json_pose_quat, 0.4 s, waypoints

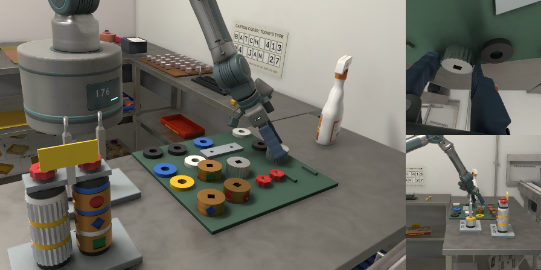R 755 85 43, 45 39 -80, -56 83 8, 64. Camera 1083 -844 477, -48 78 -41, 83 55 7
{"arm": {"position": [0.755, 0.085, 0.043], "rotation": [0.286, -0.264, 0.912, 0.129], "gripper": 0.064}}

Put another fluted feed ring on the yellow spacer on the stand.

{"arm": {"position": [0.755, 0.086, 0.044], "gripper": 0.044}}
